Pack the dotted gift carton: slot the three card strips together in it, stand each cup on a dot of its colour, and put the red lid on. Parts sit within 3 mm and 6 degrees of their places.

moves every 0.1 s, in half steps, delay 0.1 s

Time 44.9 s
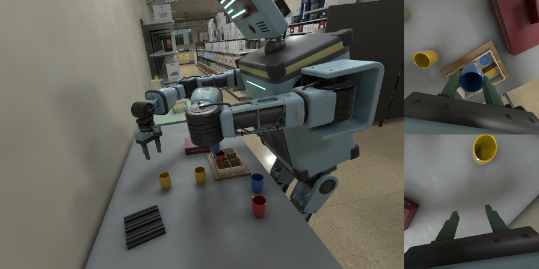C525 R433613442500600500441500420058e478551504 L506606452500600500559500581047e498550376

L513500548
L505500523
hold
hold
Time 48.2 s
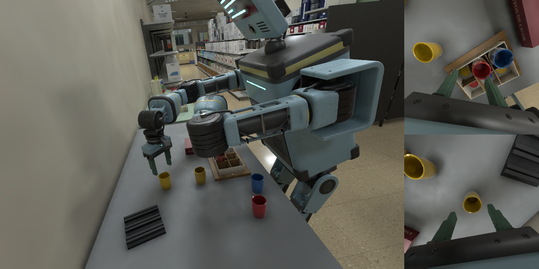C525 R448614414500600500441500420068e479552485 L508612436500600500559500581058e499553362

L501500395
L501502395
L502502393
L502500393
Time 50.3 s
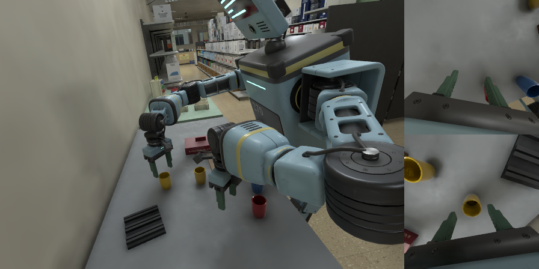C525 R449618414500600500441500420068e480555484 L509612363500600500559500581058e548546297

R498538500
R500528500500500500475
R500514500
R500506500
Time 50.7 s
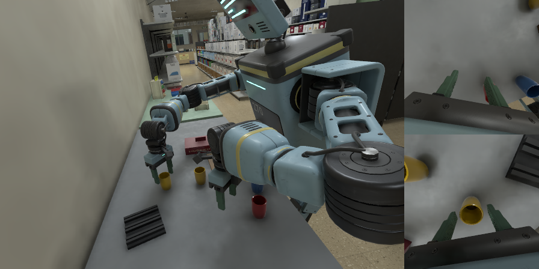C525 R448625414500600500441500420053e481558483 L509612363500600500559500581058e548546297

R500502500
hold
R500502500500500500496
R500498500
R500482500
R502458500
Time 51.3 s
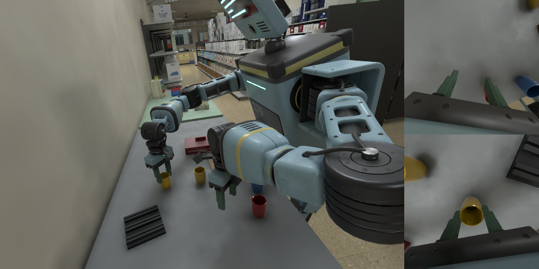C525 R448625414500600500441500420046e481558483 L509612363500600500559500581058e548547297

R510428503
R523412507
R552424516
R584450523
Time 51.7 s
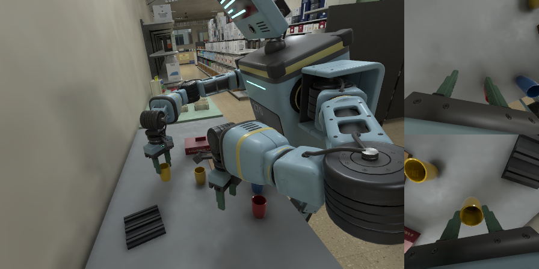C525 R452609415500600500441500420046e479549489 L509612363500600500559500581058e548546297

R601476529
R607494530
R609504528
R611506529
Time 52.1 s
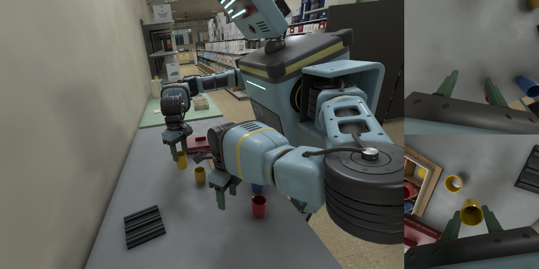C525 R474605421500600500441500420046e478549499 L509612363500600500559500581058e548547297

R611504531
R609504530e500500512
R605506528500502500500
R599506525
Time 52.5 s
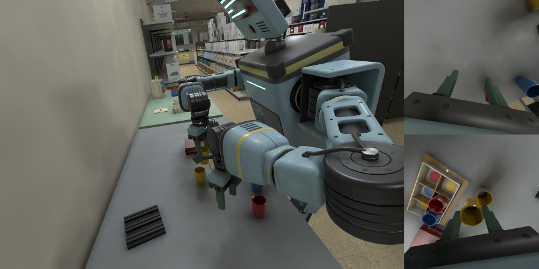C525 R497606427500600500440500420046e478549502 L509612363500600500559500581058e548547297

R576504519
R551502514
R523500506
hold
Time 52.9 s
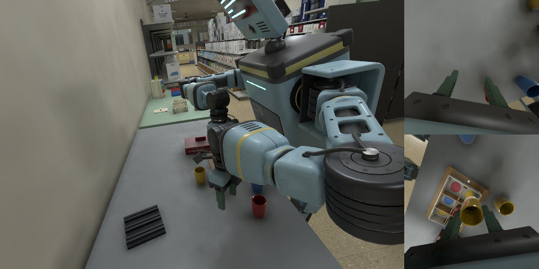C525 R512606431500600500440500420046e478551501 L509612363500600500559500581058e548547297

hold
hold
R500514500
R500530500
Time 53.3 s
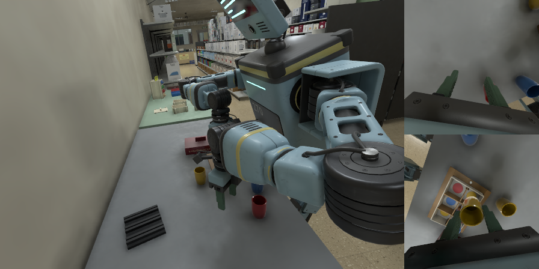C525 R512607431500600500440500420046e478551501 L509612363500600500559500581058e548547297

R500546500
R498552500
R500554500
R500548500
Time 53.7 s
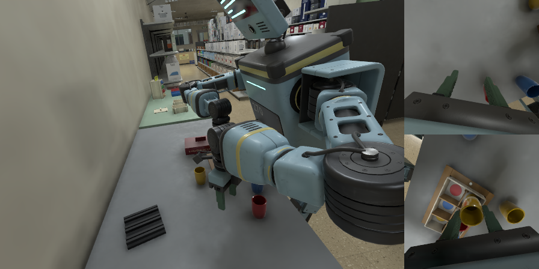C525 R512616431500600500440500420046e479556501 L509612363500600500559500581058e548547297

R500536500
R500524500
R500514500
R500508500
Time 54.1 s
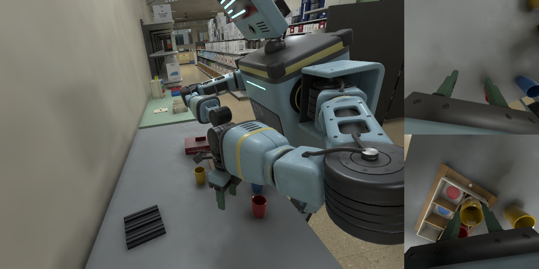C525 R512624431500600500440500420046e480561501 L509612363500600500559500581058e548547297

R500504500
hold
hold
R500504500500500500512
hold
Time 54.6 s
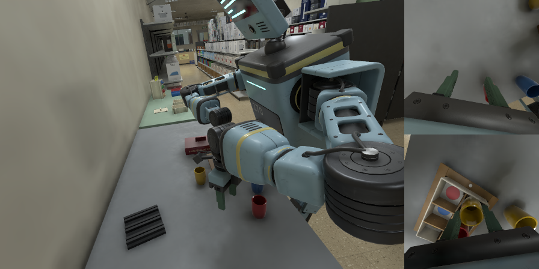C525 R512624431500600500440500420052e480561501 L509612363500600500559500581058e548547297

hold
hold
R500490500
R500472500
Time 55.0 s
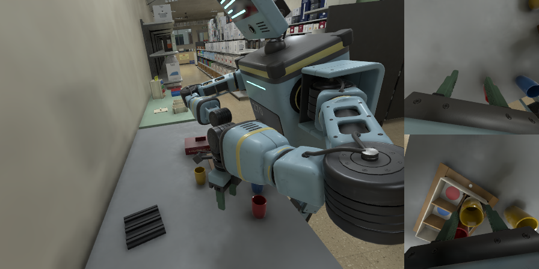C525 R512624431500600500440500420058e480561501 L509612363500600500559500581058e548547297

R500452500
R500436500
R500436502
R500450500
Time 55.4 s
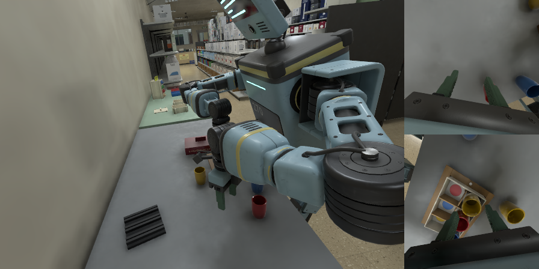C525 R512612431500600500440500420058e479555501 L509612363500600500559500581058e548547297

R500470500
R500486500
hold
hold
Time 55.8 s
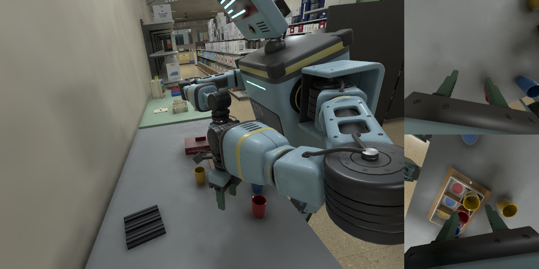C525 R512608431500600500440500420058e478552501 L509612363500600500559500581058e548547297

hold
B496502500
B486507500
R504500499 B473513499
B461519498
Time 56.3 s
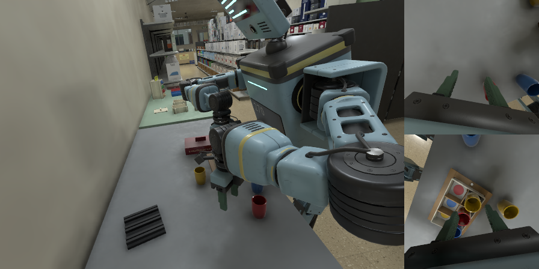C525 R517608429501600500440500420058e484552499 L514613361501600500559500580058e554547295

B452524498
B450525498
B452524498
B459520498
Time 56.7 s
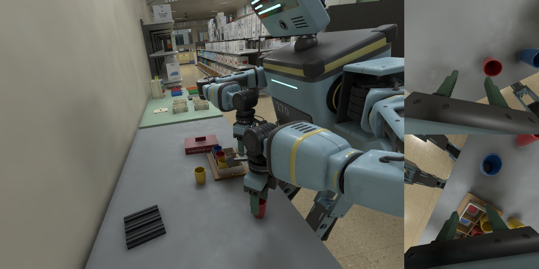C525 R538608423500600500439500420058e501552494 L535612355500600500560500580058e570547290

B471515499
B485508500
hold
hold
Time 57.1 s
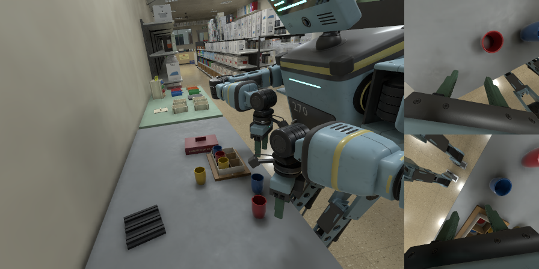C525 R550607419500600500439500421058e516552490 L546612351500600500560500580058e584547285

hold
hold
hold
hold
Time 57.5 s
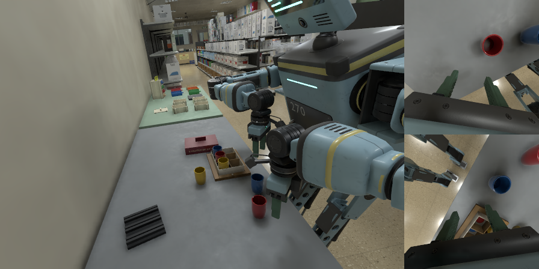C525 R548608420500600500439500421058e515552490 L545612352500600500560500580058e583547286

hold
hold
hold
R498500500500500500510
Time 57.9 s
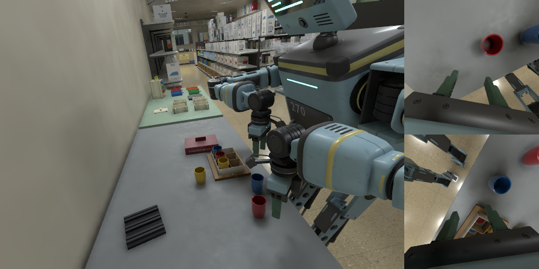C525 R548608420500600500439500421058e516552490 L545612351500600500560500580058e584547286

R482502499
R462504498
R438506497
R418508496
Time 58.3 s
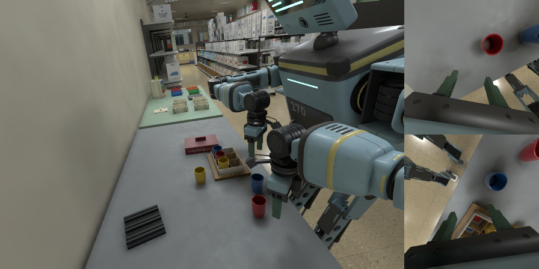C525 R541609419500600500439500421068e516552493 L545612351500600500560500580058e584547285

R402510495
R398510495500498500500
R395510497
R396510495
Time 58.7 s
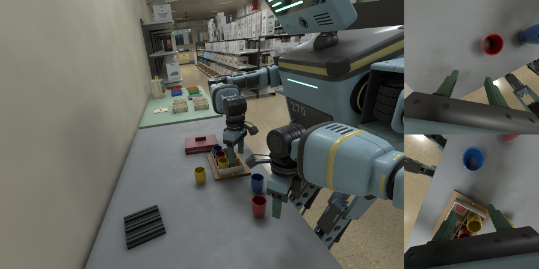C525 R519611418501600500440501420068e516552496 L545612351500600500560500580058e584547285

R398510495
R398510495
R402510495500498502500
R412510495
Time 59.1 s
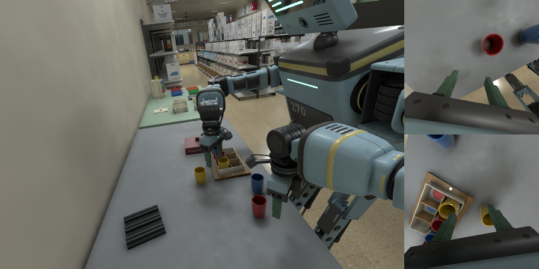C525 R497613418501600500440501420068e516553492 L545612351500600500560500580058e584547286

R434508496
R458504498
R480502497
hold
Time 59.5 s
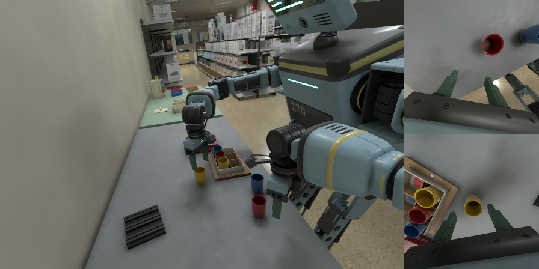C525 R486614417500600500441500420068e516553488 L545612351500600500560500580058e584547286

R500500500
R500500500
R500502500 L497500504500500500510
R498512502 L491502517
R495524503 L481504536
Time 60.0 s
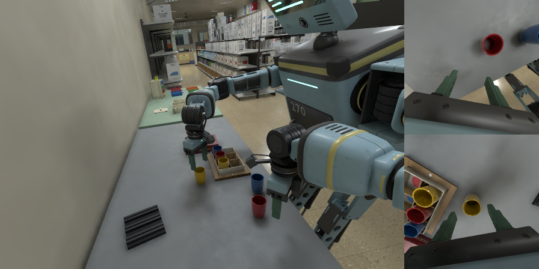C525 R486615417500600500441500420068e516553488 L545612352500600500560500580068e582547286

R495536503 L467506558
R498542502 L459506571
R500540500 L464506563
R500528500500500500475 L475504543502498500500
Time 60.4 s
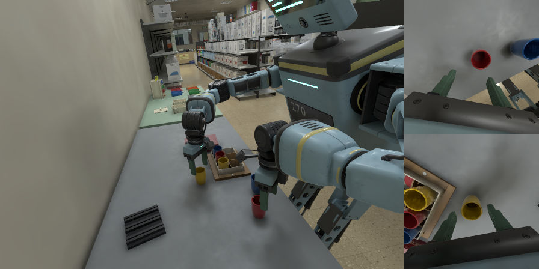C525 R486623418500600500441500420068e516558488 L538614365500600500560500580068e567549296

R500514498 L489502521
R500506500
R500502500
hold
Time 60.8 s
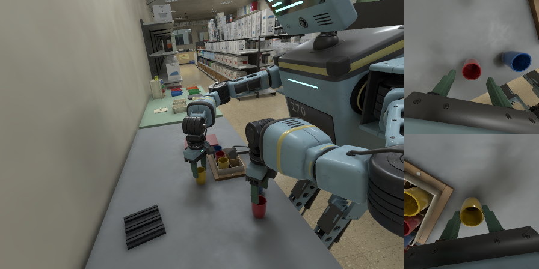C525 R486626418500600500441500420047e516558488 L536614368500600500559500581068e564550297

hold
R500498500500500500494
R500482500
R500460502
R500432500
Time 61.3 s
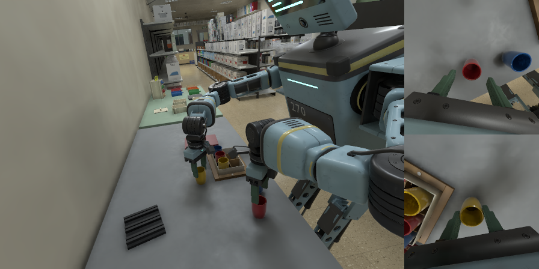C525 R486623418500600500441500420047e516557488 L536614369500600500559500580068e565550297

R504416503
R517420519
R533444539
R549470562e507478576
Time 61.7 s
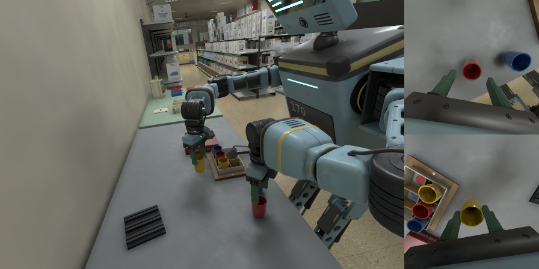C525 R488607420500600500441500420047e516549495 L536614368500600501559499581068e565550297

R562490576
R569500583
R571504583
R573504584
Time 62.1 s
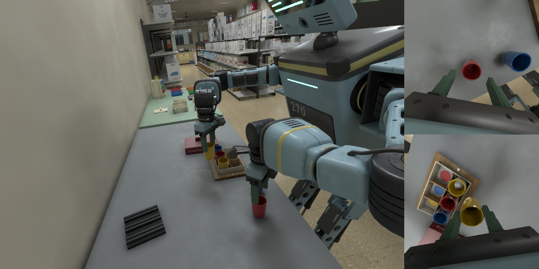C525 R501605437499600500441499420047e520548515 L536614369500600501559499581068e565550297

R571502583
R569502581
R562502574
R546502555
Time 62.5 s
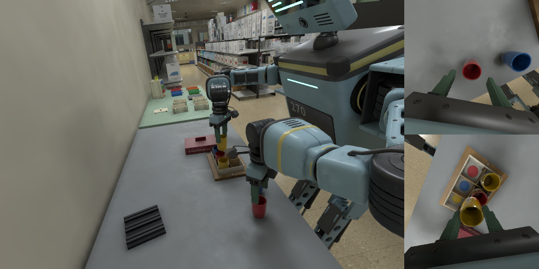C525 R516605454500600500441500420047e529548533 L536614369500600500559500580068e565550297

R531502537 L500500500
R516502516
hold
R500500500
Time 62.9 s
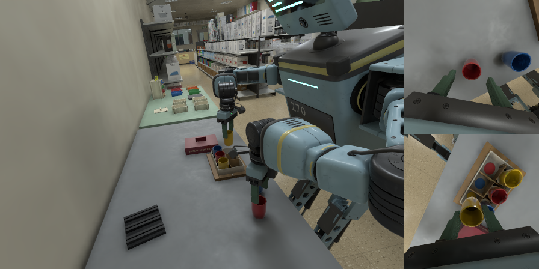C525 R522605461500600500441500420047e532548538 L536614369500600500559500581068e565550297

hold
R500502502
R498518502 L500506500
R496536501500502500500 L500514502
R496550499e500516498 L500520502e495502503
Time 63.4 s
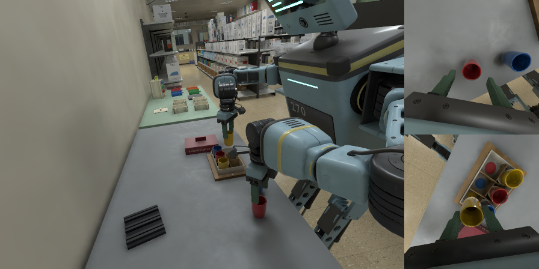C525 R522608461500600500440500420047e533550538 L536615369500600500559500581068e564550298

R498556500 L500520500
R500552500 L498522500
R500546500 L500526500
R500536500 L500524500
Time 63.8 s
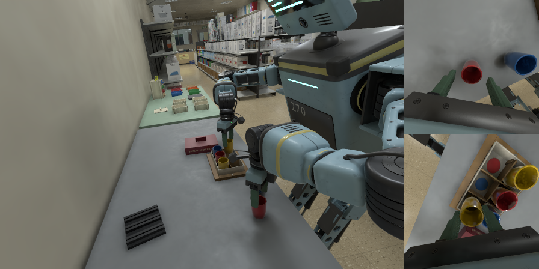C525 R522619461500600500440500420047e533555537 L535620369500600500559500580068e564552298

R500524500 L500520500
R500514500 L500516500
R500510500500500500511 L500514500500500500474
L500510500
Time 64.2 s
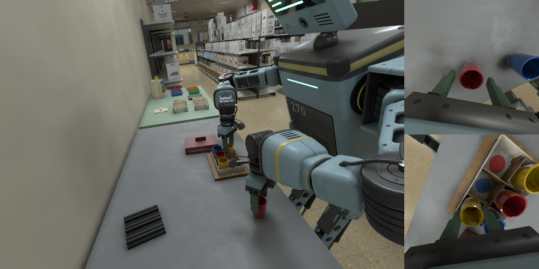C525 R521624461500600500440500420048e533557537 L536624369500600500559500581068e564554298

hold
L500502500
hold
hold
R500498500 L500498500
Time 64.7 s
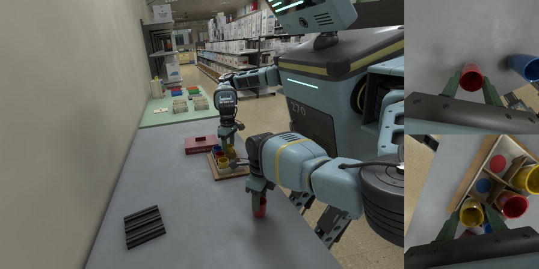C525 R522625461500600500440500420058e533557537 L536625369500600500559500580046e564554299

R500482500 L500482500
R498464502 L500462500
R488454512500494500500 L500436500
R476454523500488500472 L499422504
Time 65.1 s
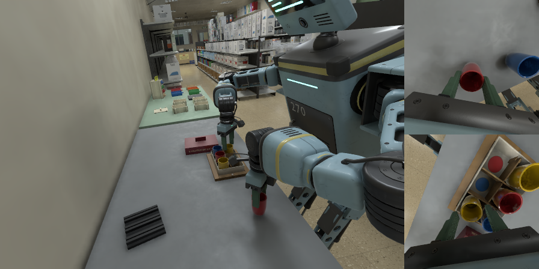C525 R520618462500600500441500419058e533554538 L536617369500600500559500581046e564551298

R462468537500480500500 L496424524e480458513
R453488546500472500500 L495442546
R446498553500468500500 L489468571
R441498554500466500500 L486488591
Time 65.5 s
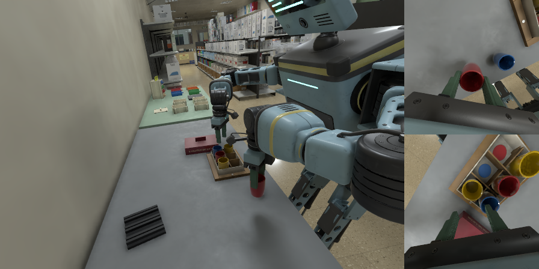C525 R511614471500600500458500409048e538550544 L534605378500600500559500581046e557544304

R441500556500464500500e517486519 L485500601
R441500556500464502500 L485502603
R441500554500464502500 L486500605
R441500554500464500500 L486500605
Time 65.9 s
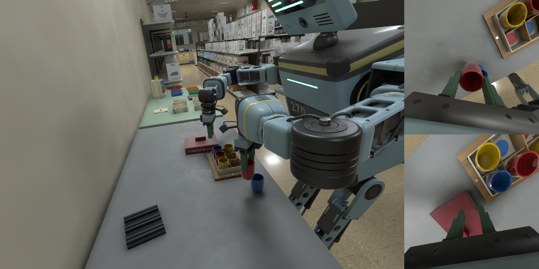C525 R498614484500600499483500401030e541548547 L531605400500600500559500580046e543545324

R444498552500466500500 L484500607e459498601
R451500547500468502500 L485500603
R462500535502476502500 L485500599
R476500523502484500500 L488502591
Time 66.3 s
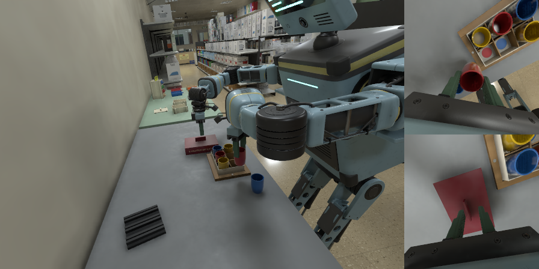C525 R488614494500600500505500400030e542548548 L528605422500600500559500580046e535546346

R486498510 L490500569
R495500503 L494500544
L497500520
hold
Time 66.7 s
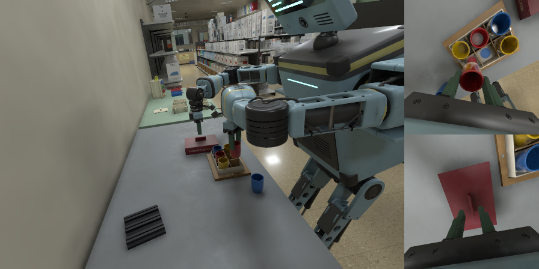C525 R486614495500600500509500400030e541548547 L526605433500600500559500580046e534546356

hold
hold
L500516498
L500536498
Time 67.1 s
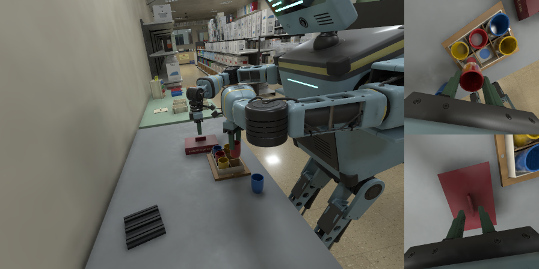C525 R486614495500600500509500400030e542548547 L526606433500600500559500580046e534547356

L500550498
L500556500
L500554500
L500548500
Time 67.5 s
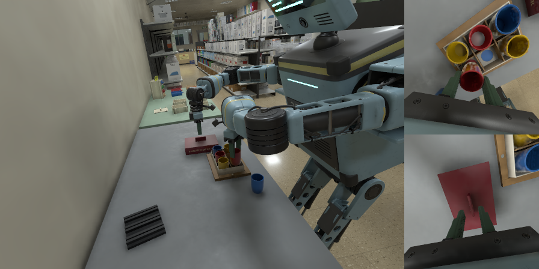C525 R486614495500600500509500400030e542548548 L526618433500600500559500581046e534553357

L500536500
L500524500
L500514500
L500510500
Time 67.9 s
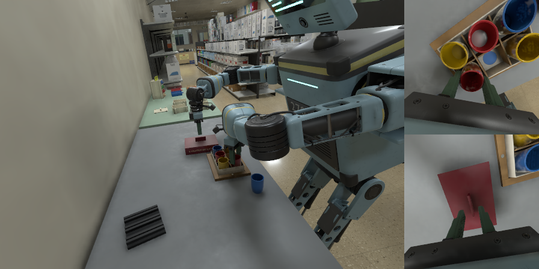C525 R486614495500600500509500400030e542548548 L526624433500600500559500580046e535556357

hold
hold
L500502500500500500512
hold
